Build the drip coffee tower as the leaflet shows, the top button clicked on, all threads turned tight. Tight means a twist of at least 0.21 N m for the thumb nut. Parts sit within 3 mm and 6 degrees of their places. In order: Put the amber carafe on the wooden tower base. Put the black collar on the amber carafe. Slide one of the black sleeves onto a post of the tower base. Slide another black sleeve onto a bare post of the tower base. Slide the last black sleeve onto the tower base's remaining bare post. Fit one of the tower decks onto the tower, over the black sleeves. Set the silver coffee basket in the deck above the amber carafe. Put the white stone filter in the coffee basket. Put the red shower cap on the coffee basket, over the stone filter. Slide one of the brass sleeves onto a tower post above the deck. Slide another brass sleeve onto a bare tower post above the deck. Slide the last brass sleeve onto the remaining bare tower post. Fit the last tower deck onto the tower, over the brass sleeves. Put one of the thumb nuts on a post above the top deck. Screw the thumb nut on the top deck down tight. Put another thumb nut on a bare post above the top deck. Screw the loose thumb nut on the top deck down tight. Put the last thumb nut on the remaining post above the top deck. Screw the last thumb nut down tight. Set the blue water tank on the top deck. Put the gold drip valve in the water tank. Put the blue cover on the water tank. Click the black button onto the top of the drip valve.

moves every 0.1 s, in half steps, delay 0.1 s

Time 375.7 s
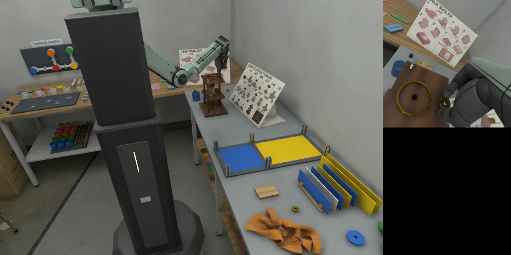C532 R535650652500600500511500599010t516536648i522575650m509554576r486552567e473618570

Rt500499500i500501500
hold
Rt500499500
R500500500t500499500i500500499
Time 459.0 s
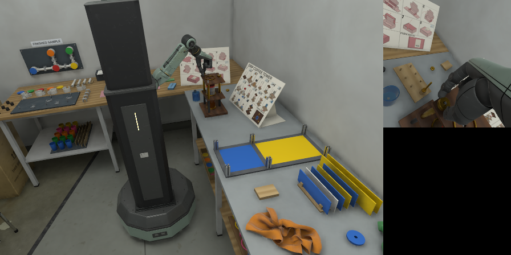C532 R510649663500600500576500565006t507538648i531571651m508554584r486551575e425644617

Rt513507498i493495498
Rt512508498i495493498
hold
Rt504499499i497502500
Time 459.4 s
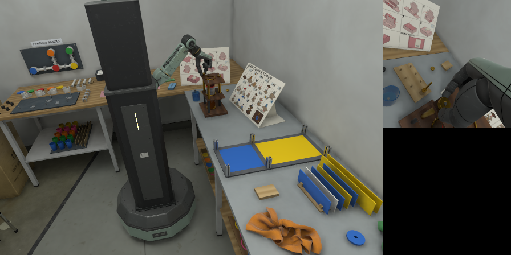C532 R509649663500600500576500565011t518535649i522575650m508554584r486551575e425644617

Rt502495499i498505500
Rt500496500i499505500
Rt494498500i506503500
Rt486502500i513498500
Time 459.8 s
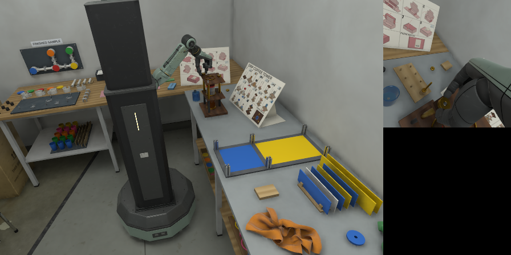C532 R509649663500600500576500565017t520531648i521580650m508554584r486551575e425644617

Rt482508500i517493500
Rt486510500i513491500
Rt495510500i505491499
Rt503509499i497491498
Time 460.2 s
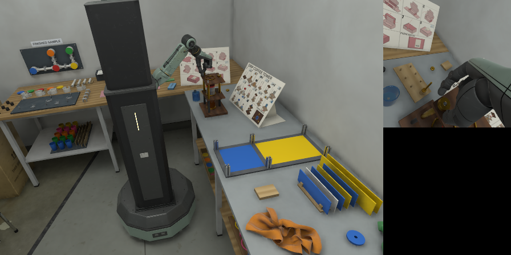C532 R510649663500600500576500565006t502538648i539573651m508554584r486551575e425644617

Rt508509499i494490498
Rt509506500i495494499
Rt508505500
Rt509504499i495496498
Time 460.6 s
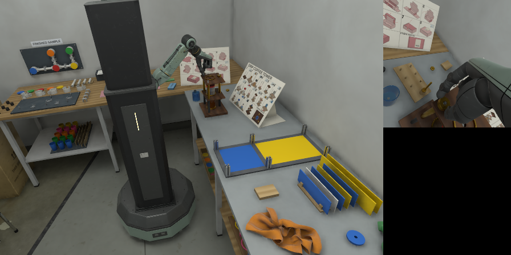C532 R510649663500600500576500565001t504541648i535568650m508554584r486551575e425644617

R499502501t510504499i494497498
Rt512504499i493497498
Rt513505499i493497498
Rt514506498i493495498
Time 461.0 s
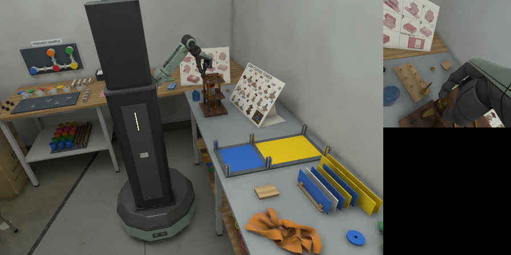C532 R509649663500600500576500565007t508537648i530572651m508554584r486551575e425644617

Rt513507498i494494498
Ri496493498
Rt505500500i497502500
Rt503497500i498504500
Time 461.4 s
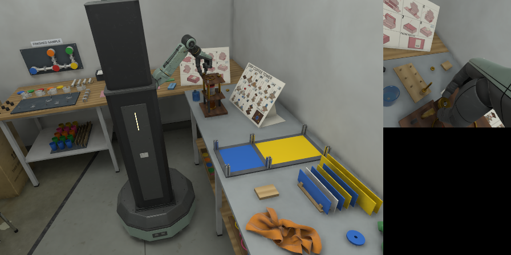C532 R509649663500600500576500565011t519534649i522575651m508554584r486551575e425644617

Rt502496499i499505499
Rt497497499i503503499
Rt489500500i510500500
Rt482505500i515495500
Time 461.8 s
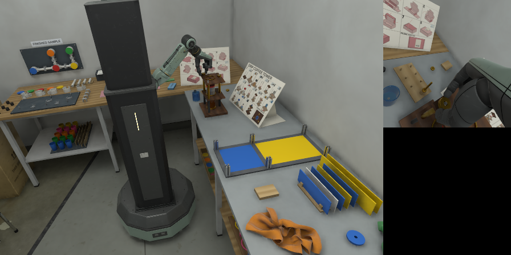C532 R509649663500600500576500565017t519531648i523580650m508554584r486551575e425644617

Rt483509500i515491500
Rt491510500i508491500
Rt500510500i500491499
Rt507510499i495491498
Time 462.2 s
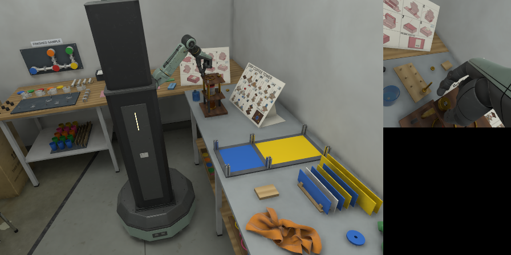C532 R509649663500600500576500565004t501540648i539571650m508554584r486551575e425644617

Rt508509499i494491498
R500500500t508505500i496495499
Rt509504499i496496498
Rt510504499i495497498
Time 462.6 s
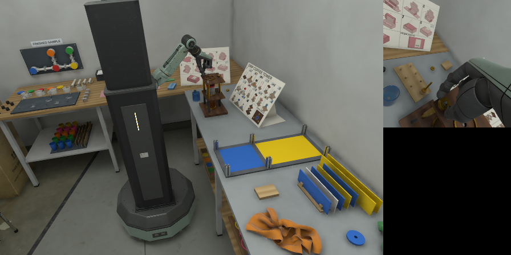C532 R509649663500600500576500565001t504541648i535568650m508554584r486551575e425644617

Rt512504499i494497498
Rt513505499i493497498
Rt513506498i492495498
Rt512507497i492494497
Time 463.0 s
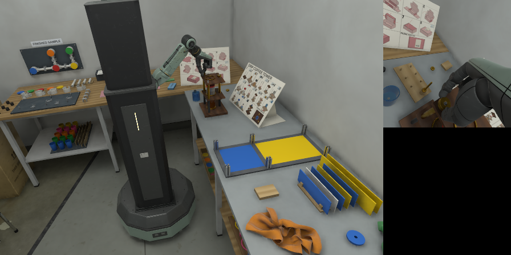C532 R509649663500600500576500565009t511536649i529573651m508554584r486551575e425644617

Rt510509497
Ri498492498
Rt502498500i498503500
Rt501495500i499505500
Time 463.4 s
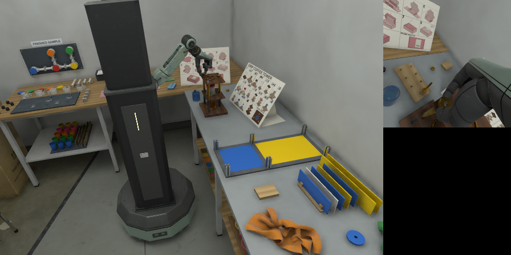C532 R509649663500600500576500565011t521535648i521576651m508554584r486551575e425644617

Rt498495500i500505500
Rt491498500i507502500
Rt484504500i514497500
Rt482509500i517492500
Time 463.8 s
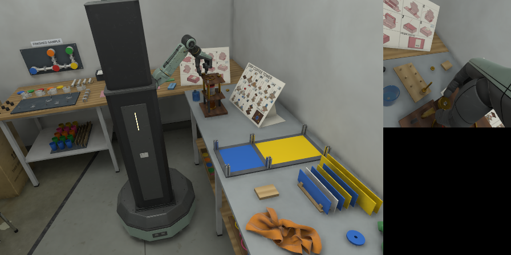C532 R509649663500600500576500565018t516530648i525580651m508554584r486551575e425644617

Rt488510500i512491500
Rt497509499i503491499
Rt505509499i496490498
Rt508509499i494490498
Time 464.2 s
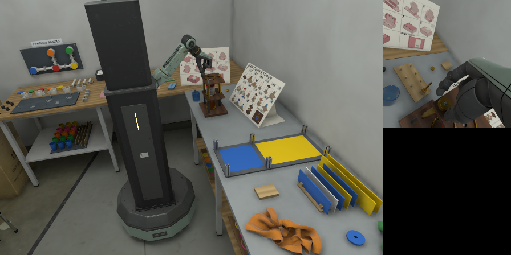C532 R509649663500600500576500565003t502540648i538569650m508554584r486551575e425644617

Rt508506500i495494499
Rt508505500i495496499
Rt509505499i495497498
Rt511505499i495497498
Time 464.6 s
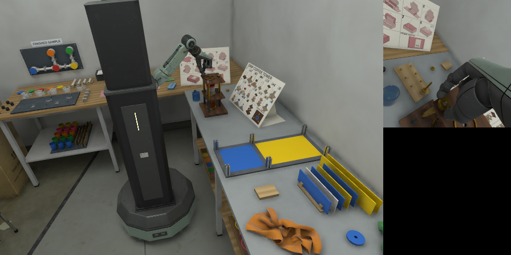C532 R509649663500600500576500565003t504540649i534568651m508554584r486551575e425644617

Rt512505498i494497497
Rt513506498i493496498
Rt512507498i492495498
Rt511508498i493494498
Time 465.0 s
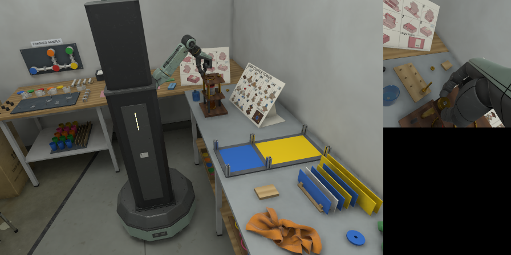C532 R510649663500600500576500565009t513536648i527573651m508554584r486551575e425644617

Rt509509498
Rt505499500i498502500
Rt503496499i499505500
Rt501495499i499505500
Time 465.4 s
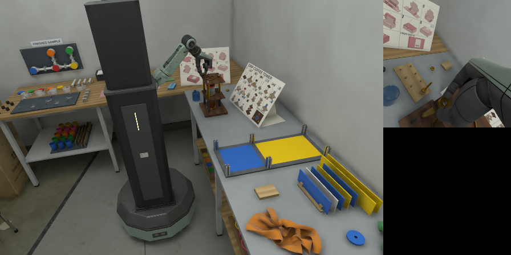C532 R510649663500600500576500565012t520534649i521576651m508554584r486551575e425644617

Rt495497500i504503500
Rt487501500i512499500
Rt482507500i516494500
Rt484509500i514491500
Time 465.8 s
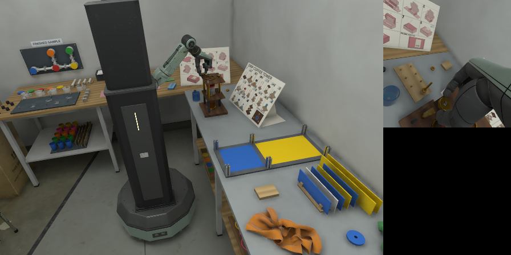C532 R509649663500600500576500565016t512531648i529579651m508554584r486551575e425644617

Rt493509500i507491499
Rt502510499i499491498
Rt508510499i495490498
Rt509506500i495493499
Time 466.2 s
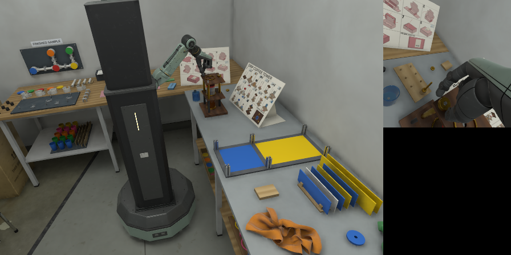C532 R509649663500600500576500565000t502542648i537567649m508554584r486551575e425644617

Ri496496499
Rt508504499i495497498
Rt510504499i495497498
Rt512504499i494497498
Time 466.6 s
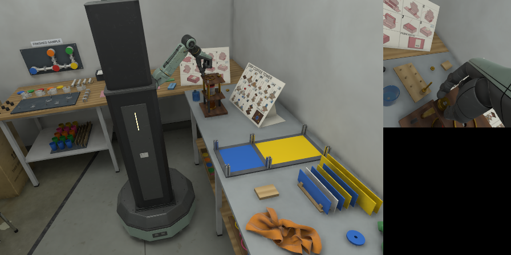C532 R509649663500600500576500565002t505540648i534569650m508554584r486551575e425644617

Rt513504498i493497498
Rt513505498i492496498
Rt513507498i493494498
Ri495493498
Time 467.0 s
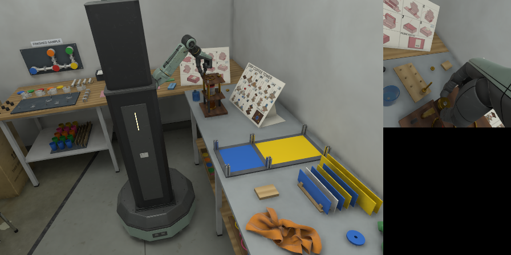C532 R509649663500600500576500565010t514535648i525574651m508554584r486551575e425644617

Rt506500500i497501500
Rt503497500i498503500
Rt502495500i499505500
Rt498496499i502504499
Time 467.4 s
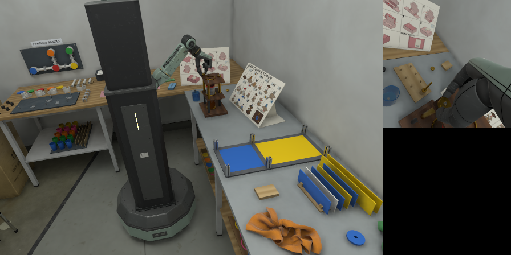C532 R509649663500600500576500565014t521533649i521577651m508554584r486551575e425644617

Rt490499499i509501499
Rt483505500i515496500
Rt482509500i515492500
Rt489510500i509491500
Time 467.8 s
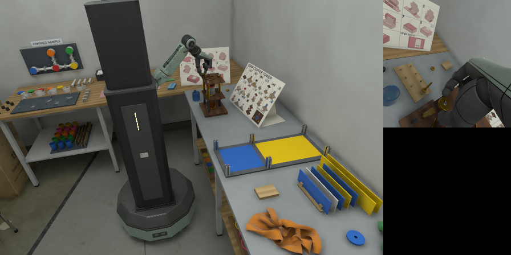C532 R509649663500600500576500565014t508532648i533578650m508554584r486551575e425644617

Rt499510500i502491499
R500500500t506510499i496490498
Rt508509499i494491498
Rt508505500i495495499
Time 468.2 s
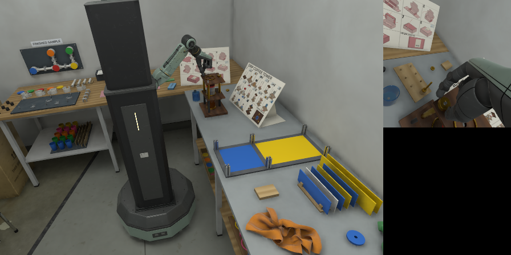C532 R509649663500600500576500565000t503542648i537567650m508554584r486551575e425644617

Rt509504500
Rt510504499i496496498
Rt511504499i494497498
Rt513504498i493497497
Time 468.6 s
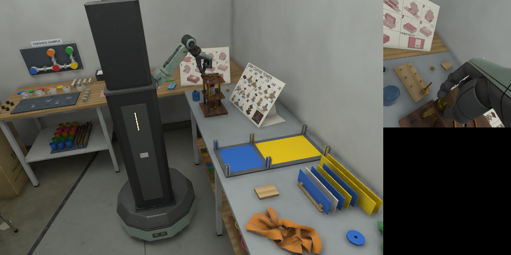C532 R509649663500600500576500565003t506540648i534569650m508554584r486551575e425644617

Rt513505498i492496497
Rt513506498i493495498
Rt511508498i494493498
Rt510509498
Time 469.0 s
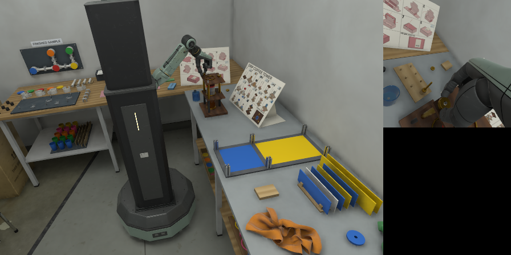C532 R509650663500600500576500565011t516535648i524575650m508554584r486551575e425644617

Rt504498500i497502500
Rt502495500i499505500
Rt500495500
Rt494498500i506502500
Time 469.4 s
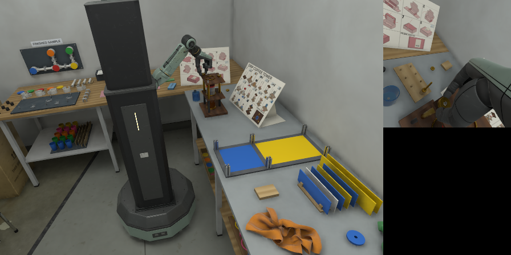C532 R509649663500600500576500565015t521532648i520578650m508554584r486551575e425644617

Rt486503500i513498500
Rt482508500i517493500
Rt486510500i513491500
Rt495509499i505491499
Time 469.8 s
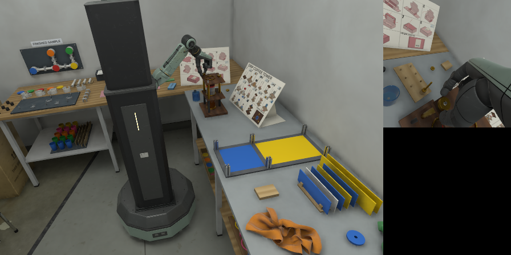C532 R509649663500600500576500565011t505535649i536576651m508554584r486551575e425644617

Rt503509499i497491498
Rt507509499i494490498
Rt508506500i495494499
Rt508505500i496495499
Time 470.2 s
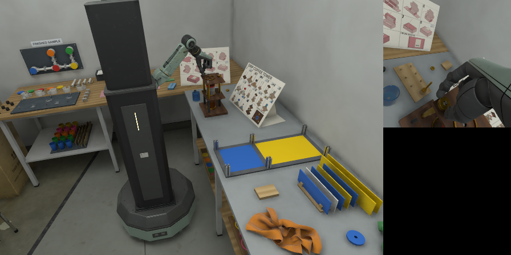C532 R509649663500600500576500565000t504541648i536567650m508554584r486551575e425644617

Rt509505499i495496498
Rt510504499i494497498
Rt512504498i493497497
Rt513505498i493496497
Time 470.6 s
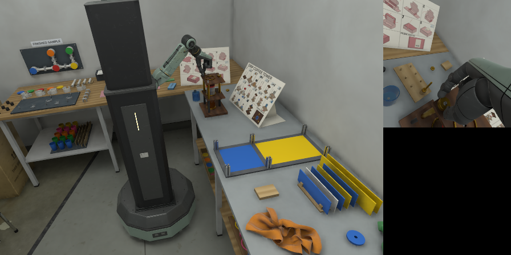C532 R509649663500600500576500565005t507538648i532571651m508554584r486551575e425644617

Rt513506498i493495498
Rt512508498i494493498
Rt510509498i496492498
Rt504500500i497501500
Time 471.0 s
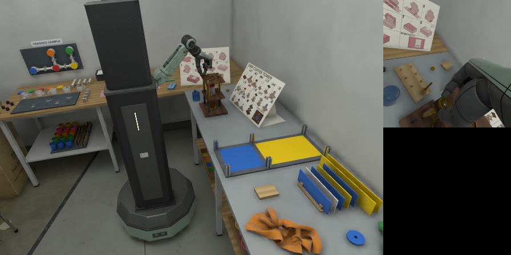C532 R509649663500600500576500565011t519535649i523575651m508554584r486551575e425644617

Rt501497500i498504500
Rt500495500i499505500
Rt496497499i503503499
Rt489500500i510500500
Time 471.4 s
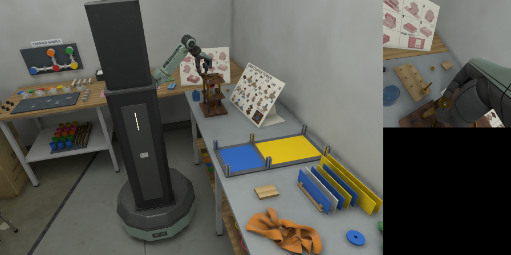C532 R509649663500600500576500565017t521531649i521579651m508554584r486551575e425644617

Rt482506500i515495500
Rt483509500i515491500
Rt491510499i508491499
Rt500509499i500491499
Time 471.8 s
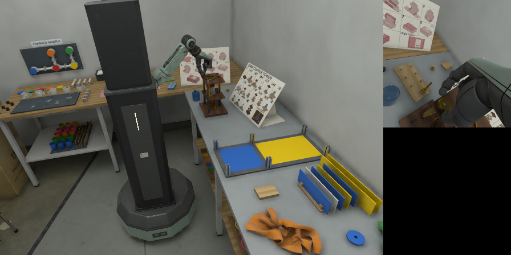C532 R509649663500600500576500565008t502537649i538573651m508554584r486551575e425644617

Rt507510499i495491498
Rt508509499i494491498
Rt509506500i496495499
Rt509505500i496496499
